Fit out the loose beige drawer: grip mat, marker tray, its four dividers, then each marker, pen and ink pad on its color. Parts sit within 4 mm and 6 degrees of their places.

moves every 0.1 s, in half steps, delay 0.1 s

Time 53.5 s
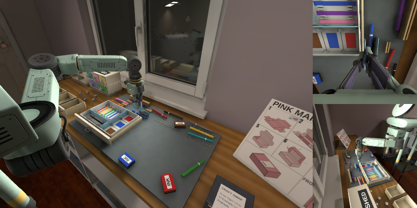C533 R472618419500600501562499579002e387552388

R423498430
R427500432
R426506433
R428510437e432508441
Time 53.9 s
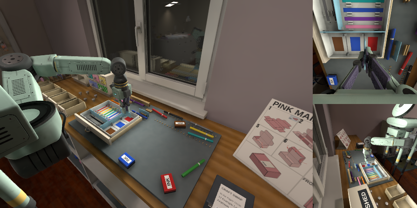C533 R456618405500600501562499579002e371550376

R442512448
R461512462
R480508480
R492502493
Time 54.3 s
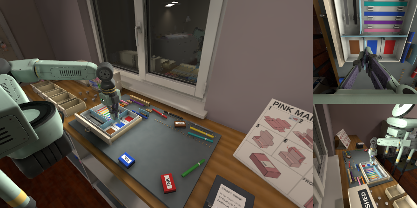C533 R447620397500600501562499579002e362551368

hold
hold
R500512500499498498500
R500524500
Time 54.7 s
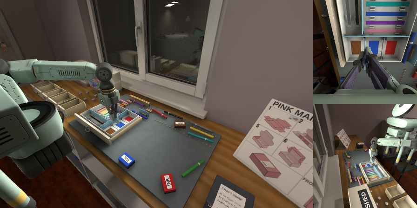C533 R447620397500600500561500579002e362551368

R500524500
R500518500
R502516499
R503518500
